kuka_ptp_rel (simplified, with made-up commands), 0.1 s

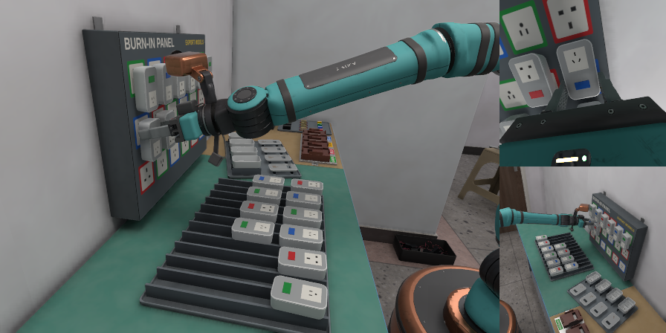R joints 13 15 95 -114 12 118, 964 -253 239, 88 -40 -26, 41 91 0, 53. Camera 927 426 437, -25 -89 -39, -97 25 4

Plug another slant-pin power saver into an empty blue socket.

PTP_REL {A1 -0.01, A2 -0.24, A3 0.25, A4 -0.18, A5 0.03, A6 0.20}
GRIP(46.7)
